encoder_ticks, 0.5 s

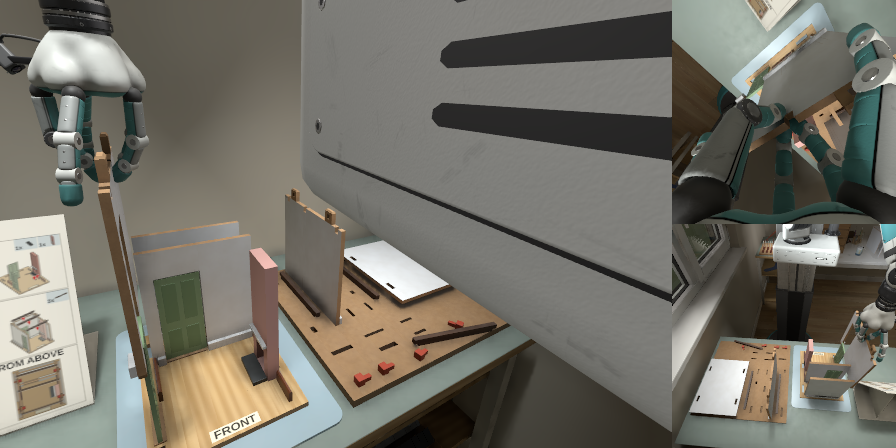R joints -33 39 95 -2 44 122, 548 314 366, 4 0 -100, 5 -100 0, 5, tips 0 -11 146, 89 -29 145, 6 8 147, -6 8 146, -89 -29 145. Torso joints 934. Base. Camera 58 258 469, 82 -45 -36, -46 -89 5
1671,2488,3133,2027,2548,3433,5,0,-11,146,89,-29,145,6,8,147,-6,8,146,-89,-29,145,934,0,0,2048

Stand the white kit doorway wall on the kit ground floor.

1671,2584,3119,2023,2464,3438,11,1,15,127,89,-29,145,-5,-15,129,3,-10,133,-89,-29,145,934,0,0,2048
